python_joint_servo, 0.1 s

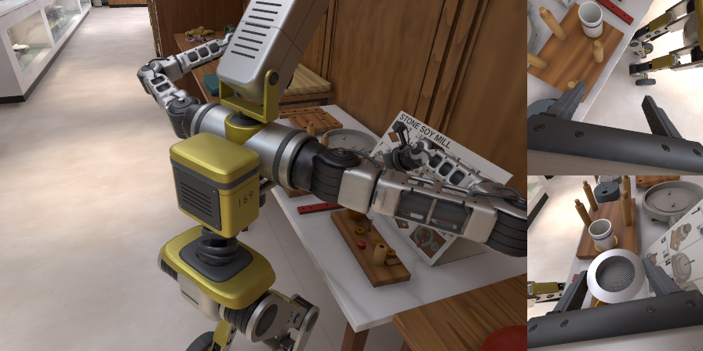R joints 84 82 -91 128 -63 37 -39, 386 -161 179, 30 76 -57, 93 -36 0, 81. L joints 104 73 -86 100 -54 98 -70, 378 292 263, -12 -48 -87, -97 25 0, 87. Torso joints 318. Base. Camera -486 -469 697, 66 53 -54, 63 -78 1
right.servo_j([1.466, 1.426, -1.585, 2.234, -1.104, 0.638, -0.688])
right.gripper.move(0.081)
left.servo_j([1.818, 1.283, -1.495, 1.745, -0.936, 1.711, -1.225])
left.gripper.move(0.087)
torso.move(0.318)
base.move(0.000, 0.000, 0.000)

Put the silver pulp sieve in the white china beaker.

right.servo_j([1.531, 1.235, -1.698, 2.209, -1.254, 0.528, -0.517])
right.gripper.move(0.071)
left.servo_j([1.817, 1.283, -1.495, 1.744, -0.936, 1.711, -1.226])
